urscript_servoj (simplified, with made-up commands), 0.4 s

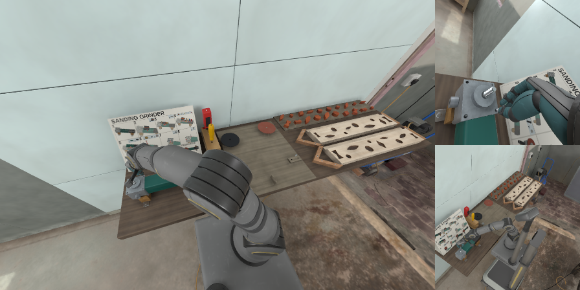R joints -71 21 -28 105 19 20 -13, 396 372 132, 2 -2 -100, 71 71 0, 1, tips 12 32 104, 18 46 105, 3 46 105. Torso joints 586. Base. Camera 14 139 674, 63 -17 -76, -27 -96 0
servoj([-1.2428, 0.3609, -0.4828, 1.8312, 0.3275, 0.3494, -0.2252])
rq_move(251)
set_thumb([0.012, 0.032, 0.104])
set_index([0.018, 0.046, 0.105])
set_middle([0.003, 0.046, 0.105])
set_torso([0.586])
set_base([0.000, 0.000, 0.0000])

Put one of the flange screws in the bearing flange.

servoj([-1.2331, 0.3654, -0.4730, 1.8399, 0.3358, 0.3360, -0.2345])
rq_move(255)
set_thumb([0.013, 0.035, 0.104])
set_index([0.017, 0.043, 0.104])
set_middle([0.003, 0.044, 0.104])
set_base([0.000, 0.000, 0.0003])
